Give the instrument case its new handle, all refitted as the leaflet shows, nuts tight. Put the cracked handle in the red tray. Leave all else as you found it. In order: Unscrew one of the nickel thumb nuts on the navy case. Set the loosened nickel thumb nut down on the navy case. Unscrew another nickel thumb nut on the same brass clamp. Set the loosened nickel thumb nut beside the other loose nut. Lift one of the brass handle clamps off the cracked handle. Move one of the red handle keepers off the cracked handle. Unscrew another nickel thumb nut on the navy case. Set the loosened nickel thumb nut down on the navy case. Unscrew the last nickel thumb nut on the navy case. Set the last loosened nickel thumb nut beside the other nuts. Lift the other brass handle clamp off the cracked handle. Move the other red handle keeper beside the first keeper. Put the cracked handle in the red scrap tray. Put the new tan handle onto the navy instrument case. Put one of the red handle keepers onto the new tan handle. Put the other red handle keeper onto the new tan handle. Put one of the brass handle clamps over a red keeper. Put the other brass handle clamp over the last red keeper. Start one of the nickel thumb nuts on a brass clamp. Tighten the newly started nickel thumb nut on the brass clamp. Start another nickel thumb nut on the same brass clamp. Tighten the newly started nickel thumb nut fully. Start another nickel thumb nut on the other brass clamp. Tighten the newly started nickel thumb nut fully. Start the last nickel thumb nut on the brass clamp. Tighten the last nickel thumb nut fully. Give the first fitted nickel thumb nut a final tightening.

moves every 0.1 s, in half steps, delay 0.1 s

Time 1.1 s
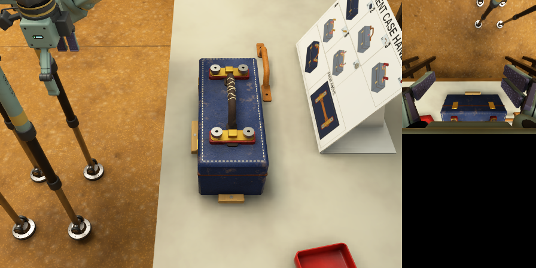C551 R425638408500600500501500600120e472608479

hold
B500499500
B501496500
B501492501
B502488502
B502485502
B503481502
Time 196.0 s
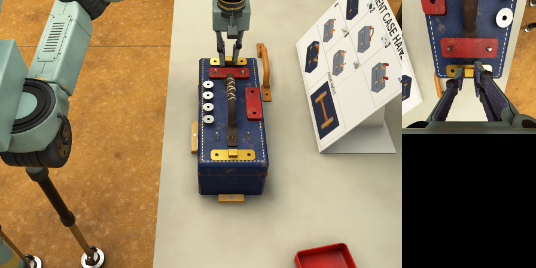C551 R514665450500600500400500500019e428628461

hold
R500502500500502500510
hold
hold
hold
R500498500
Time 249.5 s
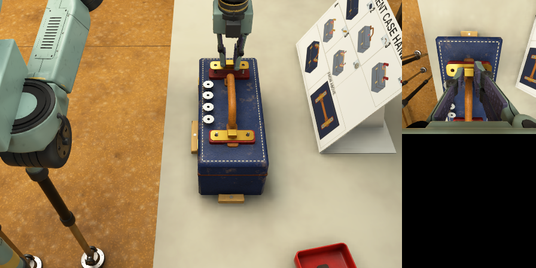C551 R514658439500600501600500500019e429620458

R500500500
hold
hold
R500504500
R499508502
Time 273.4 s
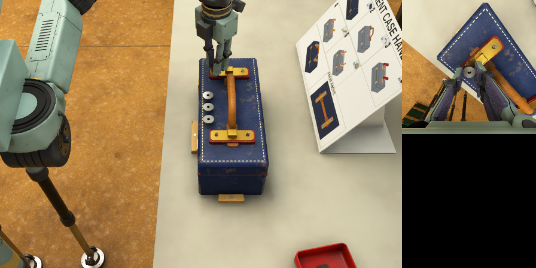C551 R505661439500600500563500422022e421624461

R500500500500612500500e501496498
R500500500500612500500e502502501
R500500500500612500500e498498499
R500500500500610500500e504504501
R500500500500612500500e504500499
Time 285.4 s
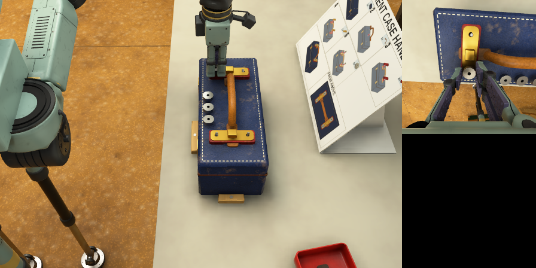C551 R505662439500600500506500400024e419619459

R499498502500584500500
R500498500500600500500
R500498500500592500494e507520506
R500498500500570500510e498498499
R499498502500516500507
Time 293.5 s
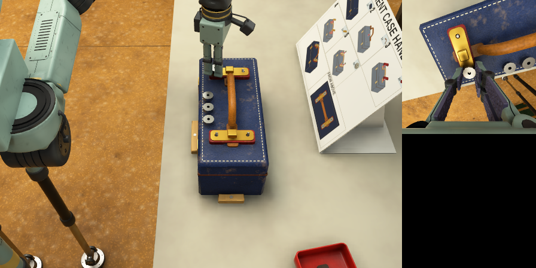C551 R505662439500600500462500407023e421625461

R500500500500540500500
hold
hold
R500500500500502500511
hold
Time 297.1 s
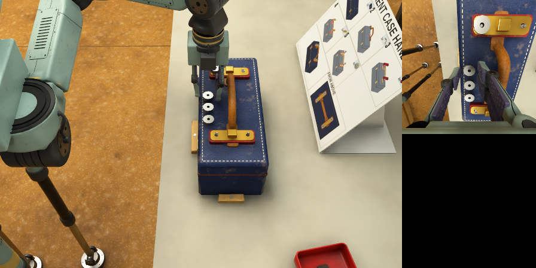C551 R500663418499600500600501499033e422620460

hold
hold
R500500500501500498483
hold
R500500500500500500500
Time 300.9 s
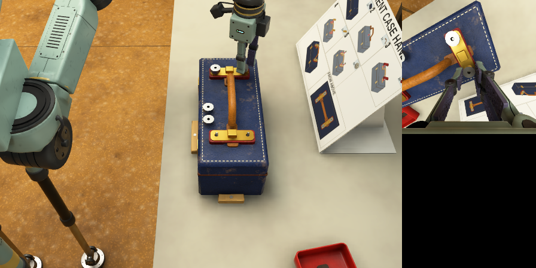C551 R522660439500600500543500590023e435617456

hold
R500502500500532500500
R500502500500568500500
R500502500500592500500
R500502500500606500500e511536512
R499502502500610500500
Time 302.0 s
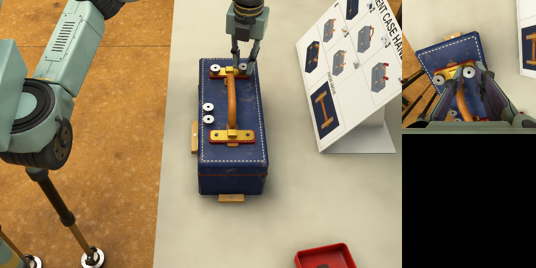C551 R522660439500600500591500459023e438625458

R499502502500610500500
R499502502500612500500e498498499
R499502502500614500500
R499502502500614500500e502502501
R501502502500610500500e496492499
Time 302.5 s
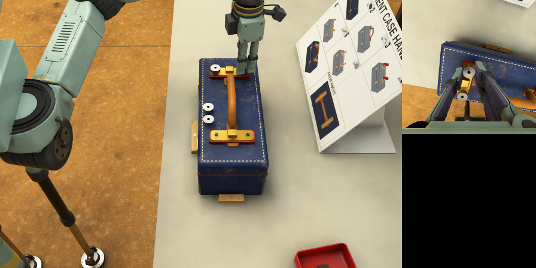C551 R522660439500600500512500401023e438625458

R501502502500612500500
R501502502502612501500e500500500
R501502502500614500500e498498499
R501502502500610500500
R501502502501614498500e498498499
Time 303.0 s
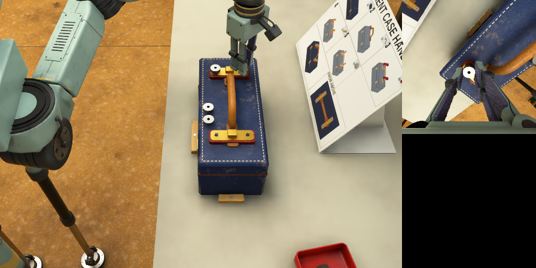C551 R522660438500600499421499439023e438625458

R501502502501612498500
R501502502501610498500e504504501
R502502501500612500500e496494499
R502504501500612500500
R502504501501612498500e498498499
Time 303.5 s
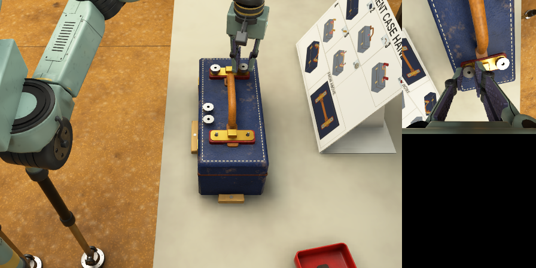C551 R522660438500600500407500536023e438625458

R502504501501612498500e496494499
R500504500500612500500
R500504500500612500500
R500502500500600500500
R500504500500582500510e496494499
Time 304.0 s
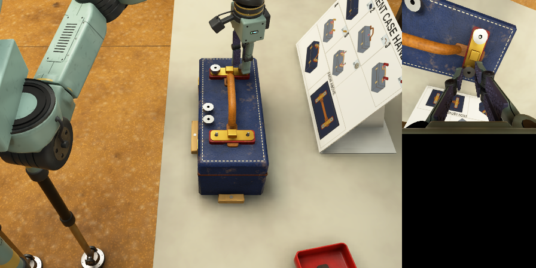C551 R522660439500600500481500598023e439627459

R500504500500550500507
R500502500500518500500
hold
R500498500500494500500
R500498500500466500500e495484496
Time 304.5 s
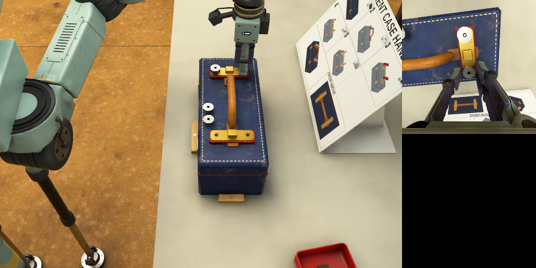C551 R522661439500600500511500599030e438626459

R500500500500434500500
R501498498500408500500
R500498500500396500500
R500498500500390500500
R500500500500388500500
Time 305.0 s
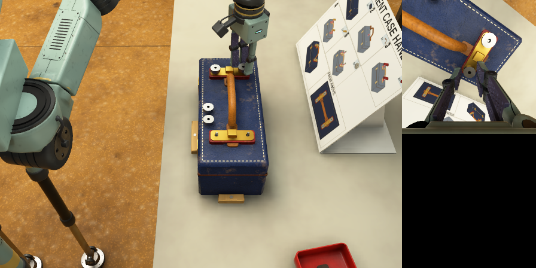C551 R522661438500600500443500582030e437621457

R502500501500388500500
R502500501500388500500e497486495
R500498500500388500500e498496499
R500500500500390500500e499506502
R499500502500388500500
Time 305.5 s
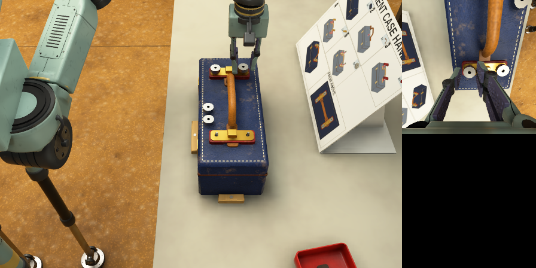C551 R522660438500600500400500494030e435616455

R499500502500386500500e499502502
R499498502500388500500
R500502500500388500500e500502500
R500500500502390501500e500502500
R500500500500390500500e501508502
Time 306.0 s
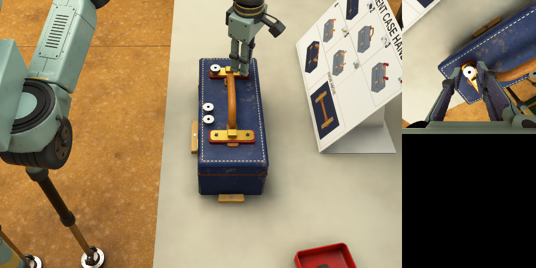C551 R522661439500600500455500411030e435615455

R500500500500390500500e499502502
R498500499500388500500e496496499
R498500499500388500500e498498499
R500500500500390500500e498500499
R500500500500386500500e501504502
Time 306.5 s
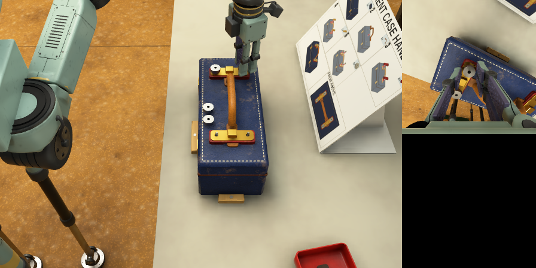C551 R522660439500600500552500414030e435616455

R500500500500386500500
R500500500500388500500e500500500
R500500500500388500500e500500500
R500502500500390500500e503510503
R498500499500388500500
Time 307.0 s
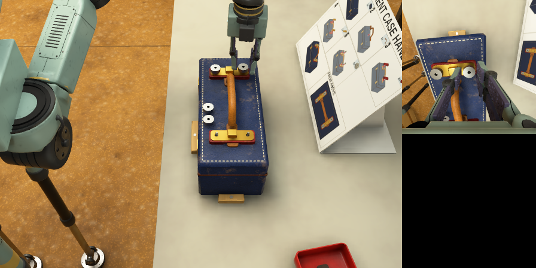C551 R522660439500600500600500501030e435616455

R501500498500390500500e497490495
R501498498500390500500e502500501
R500500500500400500500
R500502500500418500488e501496498
R500500500500450500500
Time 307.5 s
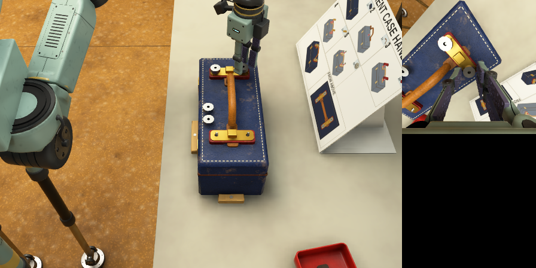C551 R522660439500600501557500582030e435615455

hold
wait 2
R500500500500500500494
hold
hold
R500500500500534500500
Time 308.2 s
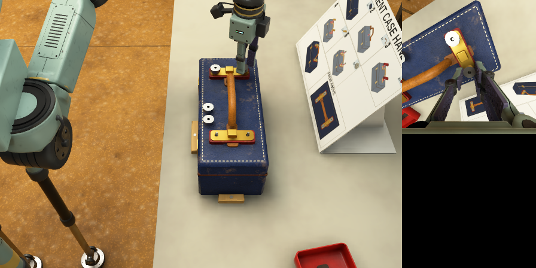C551 R522660438500600500544500590022e435614454

R500500500500570500500
R500500500500592500500e509534513
R500500500500602500500
R500500500500610500500
R500500500500612500500
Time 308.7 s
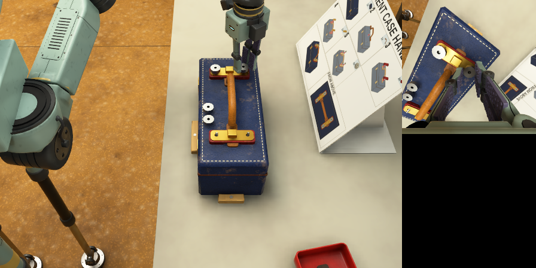C551 R522660438500600501588500548022e436620457

R500500500500612500500
R500500500500610500500e503508503
R500500500499612502500
R500500500499610502500e504506501
R500500500500610500500e499492498
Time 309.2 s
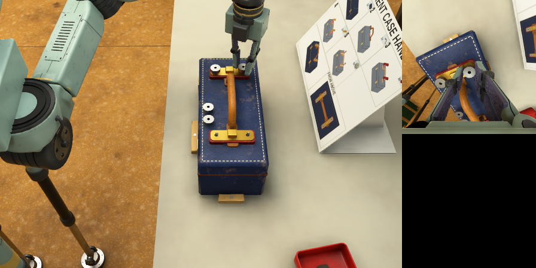C551 R522661439500600501586500449022e438625458

R500500500500610500500
R500500500500610500500e500498500
R500500500500612500500e501494498
R500500500500610500500
R500500500499612502500e501498498
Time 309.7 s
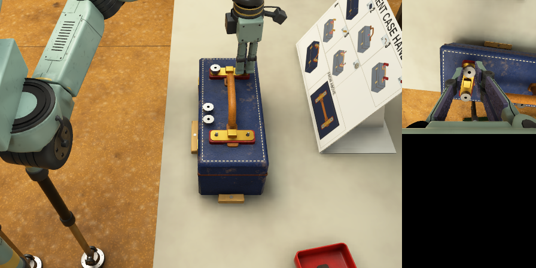C551 R522661439500600500502500400022e437625458

R500500500499614502500
R500500500500612500500e502504501
R500500500500610500500e498494499
R500500500500610500500
R500500500500612500500e500498500
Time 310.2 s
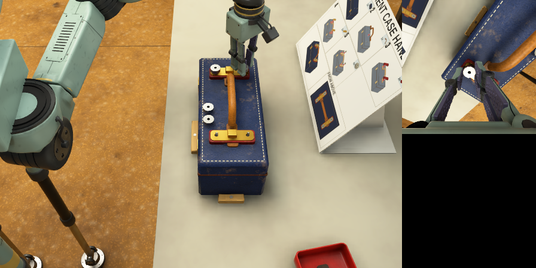C551 R522661439500600500415500448022e438625458

R500500500500612500500e499494498
R500500500500612500500
R500500500500612500500e498498499
R500500500500612500500e498496499
R500500500500610500500e502502501
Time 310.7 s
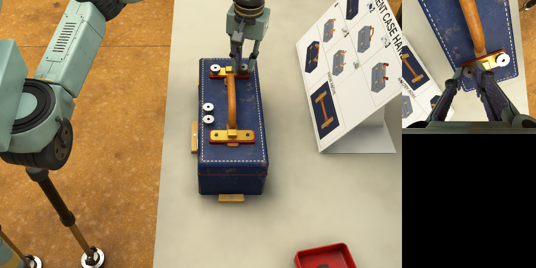C551 R522661438500600500411500546022e438625458

R500500500500610500500e498496499
R500500500500612500500
R500500500500602500500
R500500500500584500510
R500500500500548500507
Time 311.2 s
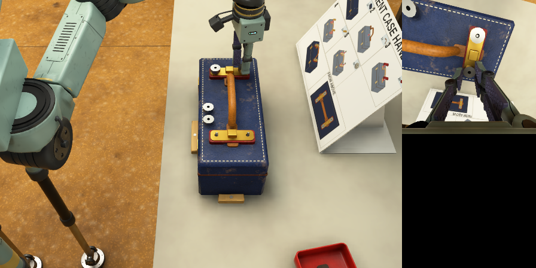C551 R522661438500600500489500599022e439627459

R500500500500518500500
hold
R500500500500494500500
R500500500500466500500
R500500500500434500500e489478495
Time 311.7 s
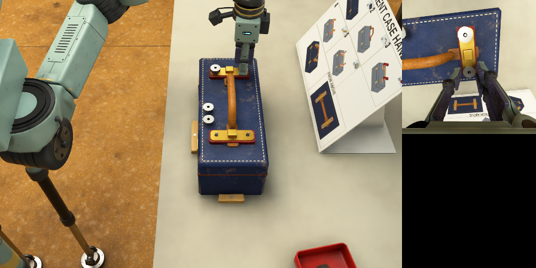C551 R522661438500600500510500600030e439628459

R500498500500410500500
R500498500500394500500
R500498500500390500500
R500500500500388500500
R502500501500390500500
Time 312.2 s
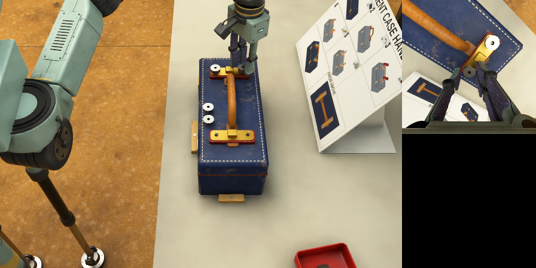C551 R522660438499600500434500575030e437622457

R500500500500388500500
R499500502500390500500e495486496
R500500500500388500500
R500500500500390500500e498498499
R499500502500390500500e499504502
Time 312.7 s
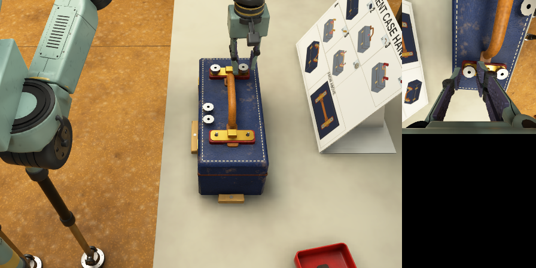C551 R522661438500600500402500482030e435616455

R499500502500388500500e498500499
R499500502502388501500e500500500
R500500500502390501500e500500500
R500500500500388500500e499504502
R498500499500388500500
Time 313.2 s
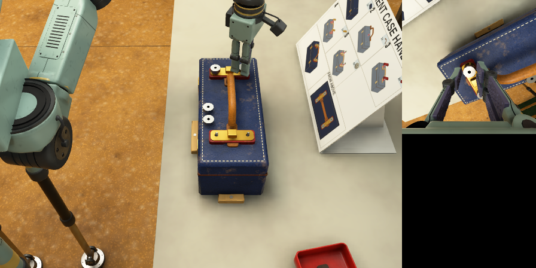C551 R522661439500600500464500407030e435616455

R498500499500388500500e498502501
R500500500500388500500e499502502
R500502500500390500500e501510504
R500500500500388500500
R500500500500390500500e500498500
